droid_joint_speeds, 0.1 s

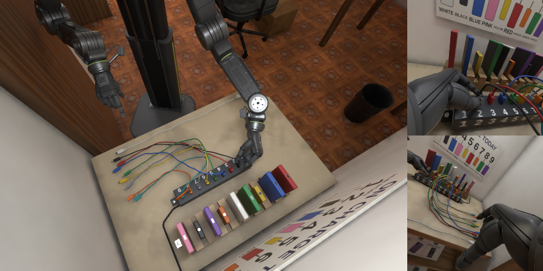R joints 7 10 -51 113 -8 -61 35, 406 80 142, 18 24 -95, 88 39 26, 60, tips 13 -11 103, 13 88 104, 5 36 63, -9 33 56, -18 33 50. L joints 8 22 35 57 78 -41 -14, 515 495 62, 61 -55 -57, -69 -73 -3, 1, tips 16 -32 104, 13 -54 106, 5 -37 53, -8 -36 47, -18 -35 43. Torso joints 935. Base. Camera 763 405 759, -42 -6 -90, -16 99 1

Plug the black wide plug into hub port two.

[-0.01, 0.01, 0.00, 0.02, 0.00, 0.00, 0.00, 0.25, 0.000, 0.000, 0.000, 0.000, 0.000, 0.000, 0.000, 0.000, 0.000, 0.000, 0.000, 0.000, 0.000, 0.000, 0.000, -0.01, -0.02, -0.01, 0.04, -0.02, 0.02, -0.01, 1.00, -0.017, -0.002, -0.003, -0.004, 0.011, -0.010, 0.000, 0.000, 0.000, 0.000, 0.000, 0.000, 0.000, 0.000, 0.000, 0.000, 0.000, 0.000, 0.00]
